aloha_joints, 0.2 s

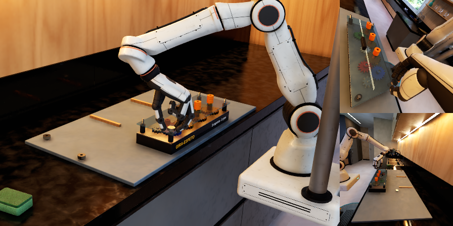R joints -32 20 95 -50 126 125, 441 191 114, 0 1 -100, -73 -68 -1, 27, tips 21 42 176, 34 90 178, 9 91 178, -14 61 80, -31 59 72. Torso joints 526. Base. Camera -362 1471 736, 50 -79 -36, -83 -55 5
[-0.561, 0.354, 1.652, -0.879, 2.203, 2.186, 0.20, 0.021, 0.042, 0.176, 0.034, 0.090, 0.178, 0.009, 0.091, 0.178, -0.014, 0.061, 0.080, -0.031, 0.059, 0.072, 0.526, 0.000, 0.000, 0.000]

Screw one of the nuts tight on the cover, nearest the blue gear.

[-0.672, 0.273, 1.768, -1.012, 2.046, 1.951, 0.20, 0.021, 0.043, 0.176, 0.034, 0.092, 0.178, 0.009, 0.091, 0.178, -0.014, 0.058, 0.085, -0.031, 0.057, 0.077, 0.526, 0.000, 0.000, 0.000]
